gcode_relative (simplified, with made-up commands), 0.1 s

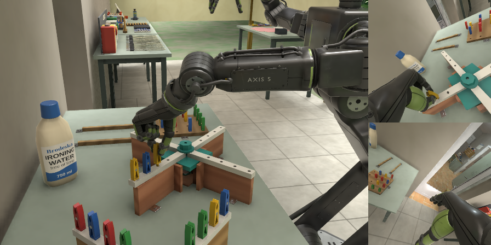R 353 -382 383, -1 0 -100, 100 0 -1, 96, tips 15 -12 123, 21 106 124, 4 106 125, -13 107 122, -28 104 102. L 577 397 131, 4 -2 -100, -83 55 -5, 0, tips 15 -36 124, 16 -56 125, 6 -45 63, -10 -43 56, -22 -42 50. Base. Camera 506 1062 464, 1 -93 -38, -100 -2 0

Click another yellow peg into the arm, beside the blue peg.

T2 G91 G1 X0.1 Y0.2 Z1.3
